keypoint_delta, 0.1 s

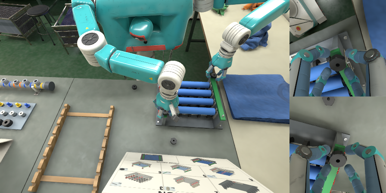R 69 537 291, -1 100 0, -83 -1 56, 38, tips 0 -26 123, 25 0 123, 0 26 123, -26 0 123. L 325 538 487, -1 100 -1, 95 1 30, 38, tips 0 26 123, 26 0 123, 0 -26 123, -26 0 123. Base. Camera 1417, -3 83 56, 100 3 0

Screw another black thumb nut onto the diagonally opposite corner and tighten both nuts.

R500500499494499504506500498t500504500i496500500m500497500r504500500 L500500500493499497507499503t500495500i495500500m500505500r504500500 B500500500
